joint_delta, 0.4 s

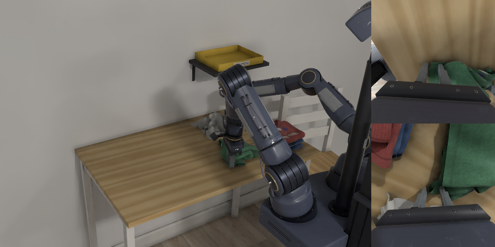R joints -5 70 24 53 -38 67 -2, 625 -21 23, 1 13 -99, -56 82 10, 33. L joints -7 40 7 109 -42 37 -63, 450 119 22, 8 -2 -100, 94 -32 8, 26. Torso joints 437. Base. Camera -709 1064 985, 75 -47 -47, -52 -85 2

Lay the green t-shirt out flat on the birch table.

R500502499501499496501500 L499506496500496493504500 B500500500
